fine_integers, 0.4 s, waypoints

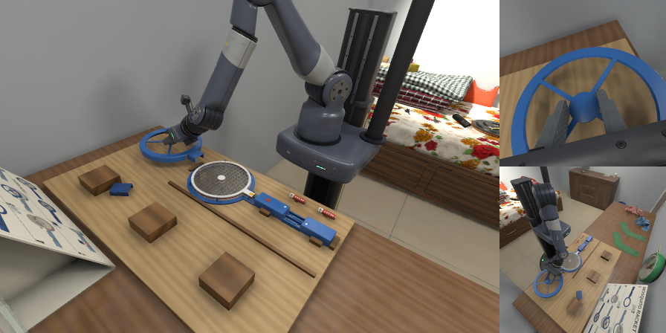R 405 -356 74, 4 -78 -63, -100 -5 0, 38. Camera 854 336 528, -65 -51 -57, -65 76 6
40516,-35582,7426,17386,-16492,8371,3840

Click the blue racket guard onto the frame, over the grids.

40194,-19945,9180,17368,-16501,8373,2850
